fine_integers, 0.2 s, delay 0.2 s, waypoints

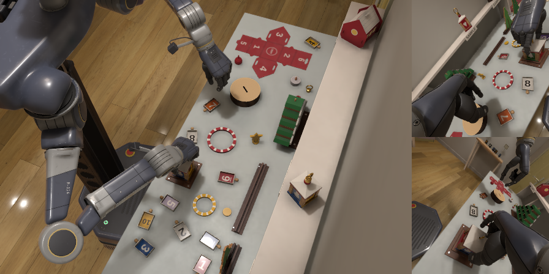R 319 -112 81, 0 0 -100, 21 98 0, 45, tips 15 6 125, 15 87 125, 7 44 74, -10 40 66, -22 39 59. L 376 147 152, 0 0 -100, -80 60 0, 11, tips 15 -28 124, 15 -65 125, 7 -44 75, -10 -41 66, -22 -39 60. Base. Camera 566 -665 1208, -14 49 -86, 98 21 -4
31911,-11156,8068,-3306,-31233,-9,4454,1500,604,12472,1475,8732,12522,658,4384,7377,-1026,3975,6561,-2152,3909,5943,37577,14674,15194,14079,-28081,-44,1107,1480,-2847,12423,1531,-6516,12524,663,-4391,7464,-967,-4071,6567,-2171,-3927,5954,0,0,0

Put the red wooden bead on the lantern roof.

32043,-11767,11373,-3195,-31249,-134,3882,1500,1204,12472,1475,7832,12522,659,4390,7344,-1037,3979,6574,-2128,3908,5948,42783,17028,13927,15270,-27258,203,1465,1484,-2549,12419,1465,-6809,12525,658,-4380,7373,-967,-4070,6574,-2155,-3929,5964,49,12,2
